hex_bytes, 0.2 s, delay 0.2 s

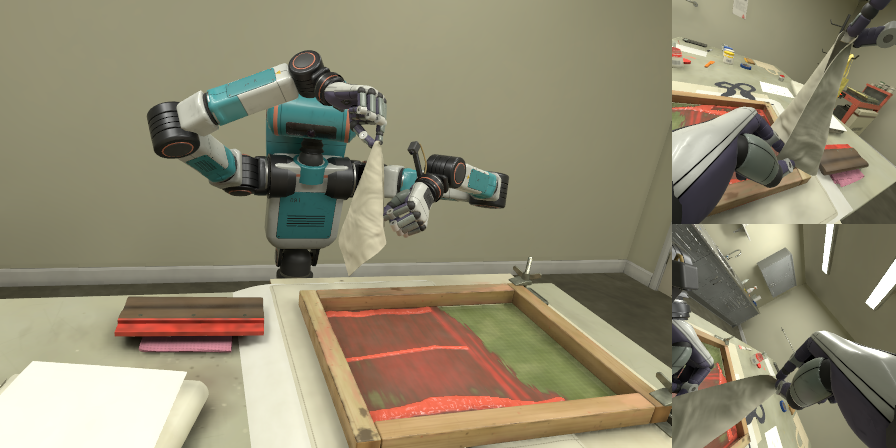R 86 158 917, 24 77 -59, 76 -53 -37, 0, tips 13 44 121, 18 55 121, 7 33 70, -8 28 64, -17 31 56. L 114 326 945, -84 53 -13, -16 0 99, 0, tips 13 -39 122, 18 -48 119, 6 -36 84, -8 -30 74, -17 -31 65. Camera 504, 3 34 94, 100 -10 0

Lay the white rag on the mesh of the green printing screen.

8067FE7FD800800800FE98008008008008008008008008008008008008008008007FE803801800800800FE58008008008008008007FE7F47F28018087E47F68017ED
